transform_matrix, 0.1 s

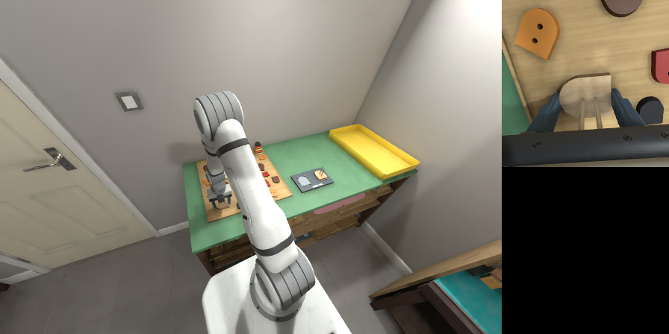R 500 50 822, 0 0 -100, -13 -99 0, 65. Base. Head -25 45. Camera -3 116 1578, 64 -30 -71, -42 -91 0
matrix: 0.992 -0.127 0.003 0.500 -0.127 -0.992 0.001 0.050 0.003 -0.002 -1.000 0.822; gripper: 0.065
base: 0.000 0.000 0.000
head: -0.434 0.785

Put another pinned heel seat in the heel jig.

matrix: 0.992 -0.127 0.004 0.500 -0.127 -0.992 0.001 0.049 0.004 -0.002 -1.000 0.834; gripper: 0.055
head: -0.435 0.785
